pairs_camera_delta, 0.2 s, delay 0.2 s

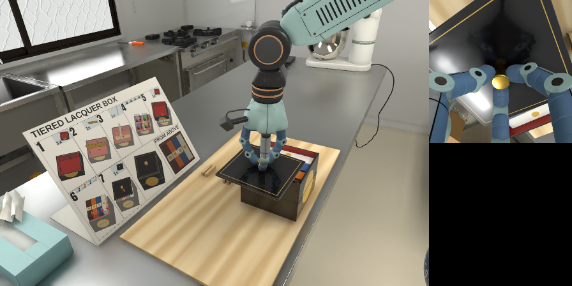R 105 39 672, 2 85 53, 8 -52 85, 14, tips 0 -15 146, 13 8 146, -13 8 145. Base. Camera 553, -4 -87 -50

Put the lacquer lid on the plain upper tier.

position x=+54 y=-42 z=+60 rotation rx=+2.2 ry=-2.0 rz=-1.1 grip=-14 thumb thumb_x=+0 thumb_y=+13 thumb_z=-7 index index_x=-16 index_y=-10 index_z=-10 middle middle_x=+15 middle_y=-9 middle_z=-9 | base forward=+0 left=+0 turn_left=+0.0
